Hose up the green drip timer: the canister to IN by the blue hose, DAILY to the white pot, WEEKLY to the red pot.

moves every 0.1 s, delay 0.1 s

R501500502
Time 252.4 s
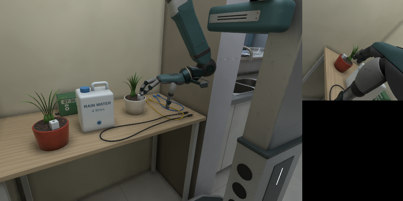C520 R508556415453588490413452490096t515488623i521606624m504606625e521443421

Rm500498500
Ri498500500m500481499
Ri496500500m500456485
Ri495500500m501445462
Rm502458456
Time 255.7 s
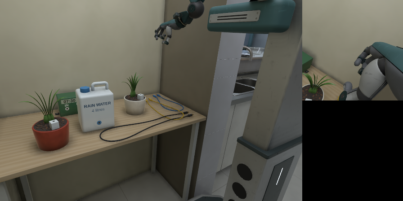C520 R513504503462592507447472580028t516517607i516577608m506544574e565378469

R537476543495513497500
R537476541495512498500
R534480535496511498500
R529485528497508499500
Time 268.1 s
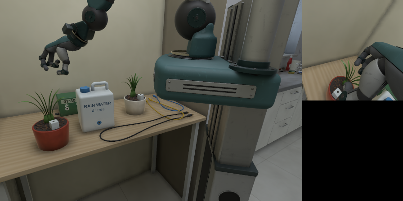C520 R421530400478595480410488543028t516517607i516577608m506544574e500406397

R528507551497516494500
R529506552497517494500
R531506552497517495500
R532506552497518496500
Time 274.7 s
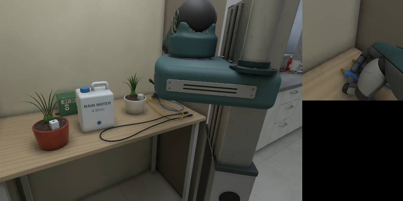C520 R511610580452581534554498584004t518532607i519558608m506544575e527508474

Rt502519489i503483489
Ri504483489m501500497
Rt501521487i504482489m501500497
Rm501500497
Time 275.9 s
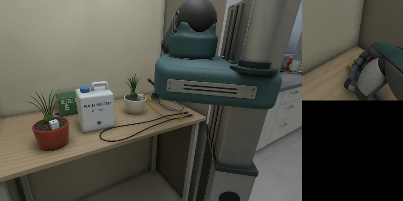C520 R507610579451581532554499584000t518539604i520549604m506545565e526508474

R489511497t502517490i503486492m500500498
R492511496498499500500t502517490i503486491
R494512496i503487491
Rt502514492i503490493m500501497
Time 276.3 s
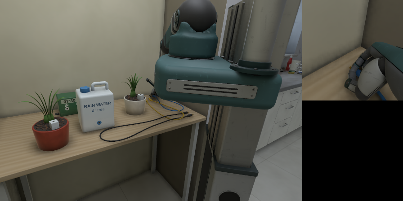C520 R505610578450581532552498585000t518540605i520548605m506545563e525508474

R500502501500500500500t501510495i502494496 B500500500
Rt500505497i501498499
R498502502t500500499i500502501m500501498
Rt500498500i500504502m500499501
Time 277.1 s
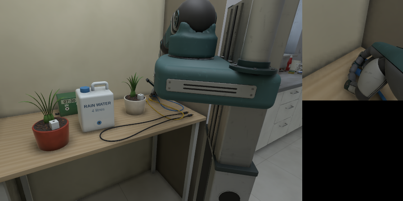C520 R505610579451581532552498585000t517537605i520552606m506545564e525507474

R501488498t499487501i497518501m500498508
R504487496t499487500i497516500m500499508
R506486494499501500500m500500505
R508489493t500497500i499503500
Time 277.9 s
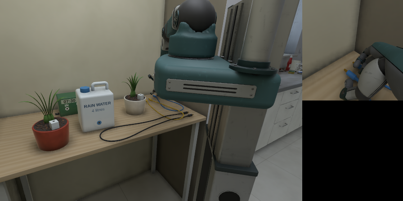C520 R509602575451581533554498584019t517523606i517571608m506543574e526493477

hold
hold
hold
hold
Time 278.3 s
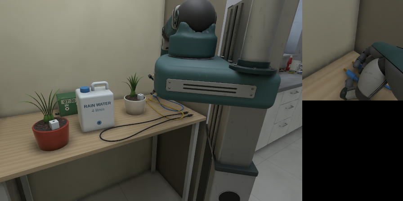C520 R509602574451581533554499584018t517523606i517570608m506543574e526493477

hold
R501500500
hold
hold
R501500502501497496500
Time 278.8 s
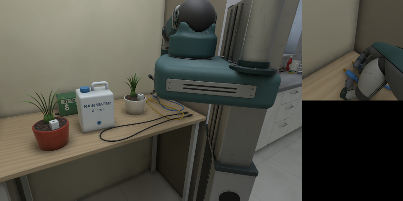C520 R510602574451581533554499584018t517523606i517570608m506543574e526493477

R502501505502494492500
R503503507503491489500
R503506509504490488500
R503511510505492489500
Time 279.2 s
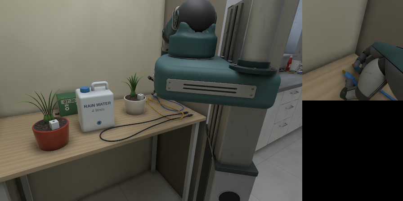C520 R511603577458585531545489589018t517523606i517570608m506543574e527495477

R503516510505494492500
R502518505
R501515501
R500509499500500500500
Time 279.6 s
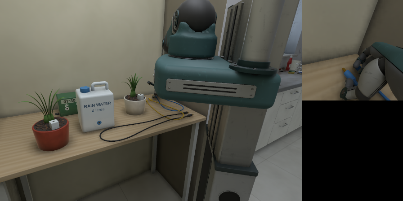C520 R511609580464587533537481591018t517523606i517570608m506543574e527506475

hold
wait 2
Rt501504500i501495500
R500501500
Ri501495500
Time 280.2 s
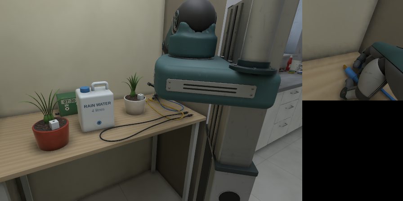C520 R511611580464587533537481591017t517524606i517569608m506543574e527509474

Rt500503500i500495500
Ri500495500
Rt499498500i500495500
Ri501495500
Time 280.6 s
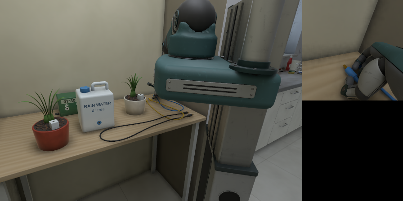C520 R511611580464587533537481591009t518529606i518563608m506543574e527509474

Ri501495500
Rt500498500i501495500
Ri501495500
Ri501494499
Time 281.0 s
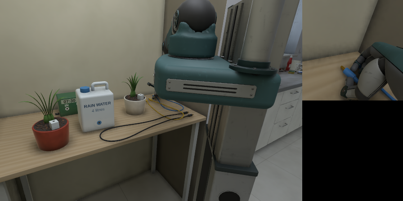C520 R511611580464587533537481591009t517526606i519557608m506543574e527509474

Rt500502500i500499499m500500499
Rt500503499i500500498m500500497
hold
Rt500503499i500498499m500500497
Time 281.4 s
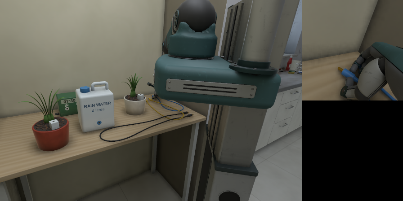C520 R511611580464587533537481591007t518527606i519554608m506544573e527509474

R499501499m500500497
R498501498t500502500m500500497
R496501497500499500500t500501500m500500497
R493501496
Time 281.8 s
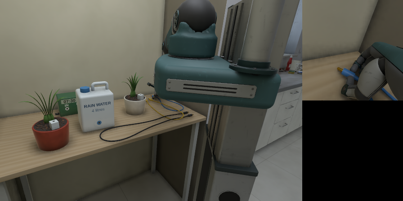C520 R511611579464587533537481591005t518529606i519555608m506544569e527509474

R491502497499500502500
R490503499498502505500t500501499i501496498m500501498
R489503501496505508500t500502499
R490503501495506510500m500500497
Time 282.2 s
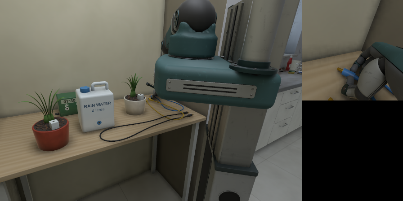C520 R508611578462587532538483591005t518529606i519555607m506544567e526508474

R493503501495508511500t500503499i501495498m500500497
R496503500496508510500t500503499
R497503500497507508500
R498504500498504505500m500501499
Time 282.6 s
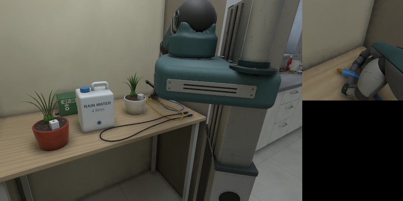C520 R505612578453583530549496587004t518530606i520555608m506544564e525510473

R499503500499502503500i500494497
R499503500500501501500
hold
hold
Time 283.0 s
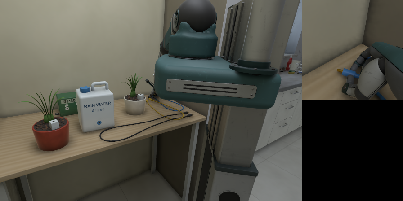C520 R504612579450581531553500585004t518531606i519556608m506545563e524510473

R500493500t500507497i502489494m500499501
R500481499t501513493i504483489
R503466496499501501500t501515492i503482488
R507458490498503502500t501510494i502485490m500501499
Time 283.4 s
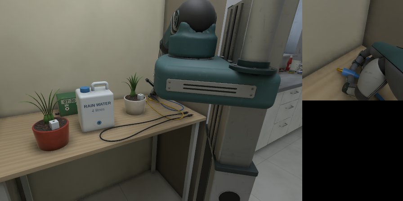C520 R504609578450581531553500585003t518532607i520556609m506545563e524505475

R512454482497505504500t501508494i503485490
R515454476495507506500t501510493i504483489
R516457470494509507500t501512492i504482487
R517459467493510507500t501514490i505480485
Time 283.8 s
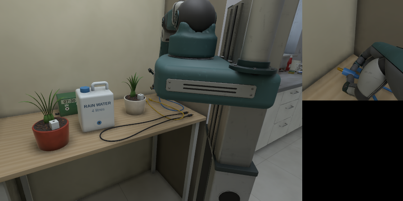C520 R509591572448579532559506581003t518533607i518556609m506545563e526479477

R517461465493511508500t501515490
R516462463493512508500
R515464460492512509500
R515466458492513509500
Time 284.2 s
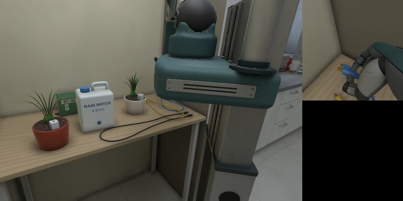C520 R516574558444576533569520570003t518533607i518556609m506546562e530455472

R512469457492514509500
R509471456491514510500
R505474454491514510500
R502477454491514509500
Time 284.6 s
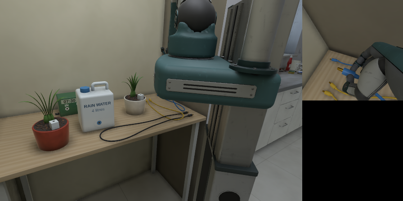C520 R522561540441572536577537552003t518533607i518556609m506546562e533436463

R498481453490514509500
R493486452490514509500
R486492450490513509500
R480498450490512509500
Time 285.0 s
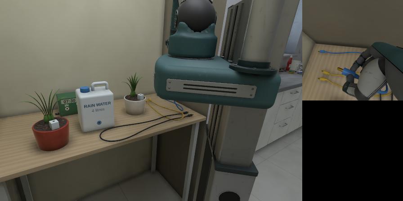C520 R523553521439569539579553530003t518533607i518556609m506546562e532423451

R474505452490510508500
R470510454490508507500
R468514457491506506500
R467516458492505505500
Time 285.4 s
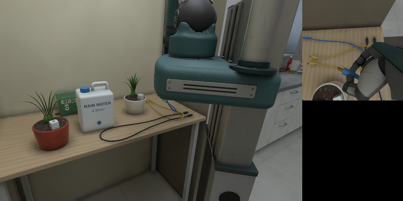C520 R514554500438568538576564510003t518533607i518556609m506546562e528418445

R465518459492503504500t500513491
R464520461493502503500t500514490
R464522462495500503500t500515489i505479484
R464523463496499503500
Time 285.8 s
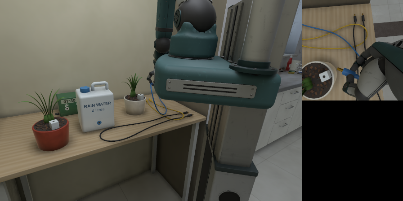C520 R502562482436568535572569498003t518533607i518556609m506546562e518420446

R464524463498498503500
R464525464499497504500
R465527464500496504500
R466528463501495505500
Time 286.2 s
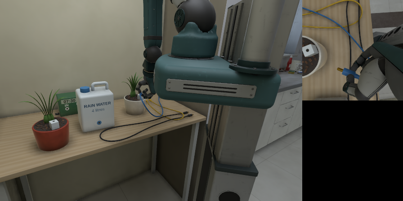C520 R488572467432567531569572498003t518533607i518556609m506546562e502428449

R467527461503494507500
R467526460504494508500
R468525459504493510500i505480485
R468524459505492512500
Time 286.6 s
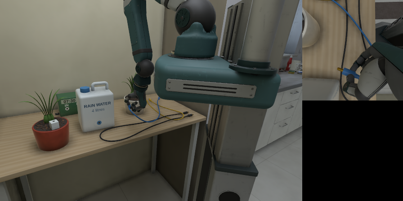C520 R475583451424559527563578505003t518533607i518556609m506546562e482444447

R467524461505491514500
R466523465505490514500
R466520478504492512500
R468516492503494509500
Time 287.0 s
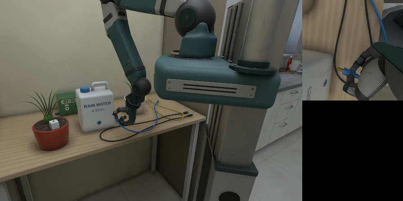C520 R462592435412543520546587516003t517533607i518556609m506546562e462465436

R475512504502497504500
R483508510
R492503508500500499500t500513491i504481486
Rt499508493i503484489m500500499
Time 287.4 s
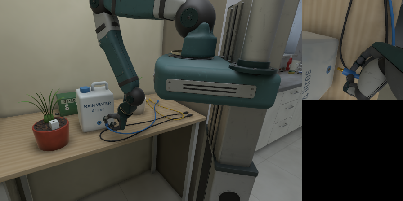C520 R452597434408535517539590521003t517533607i518556609m506546562e458472431

R500500501t499504495i503488492
Rt499503496
hold
Rm500500501
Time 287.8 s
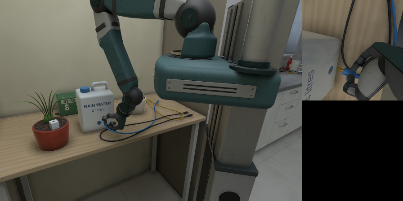C520 R451597435408536517539590521003t517533607i518556609m506546562e459471432

R498501499500499498500
R496504498499497496500
R492506499499496494500
R489508501499495493500
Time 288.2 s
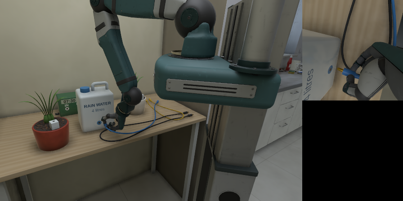C520 R451598434409539515541589521003t517532607i518556609m506545562e459470431

R488508504499497495500
R490506505499499497500
R493504504t499504496
R497501502
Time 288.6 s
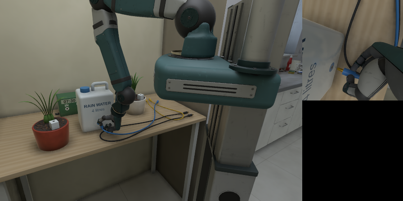C520 R446602435411545510546586522003t517532607i518556609m506546562e459469430

hold
hold
R500500501
R500500502
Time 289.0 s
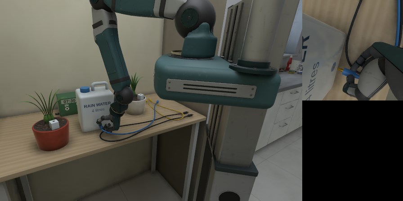C520 R445602436412546510547586522003t517532607i518556609m506546562e459468430

R499500503
R498500504500501500500
R498500505
R498500505500501500500
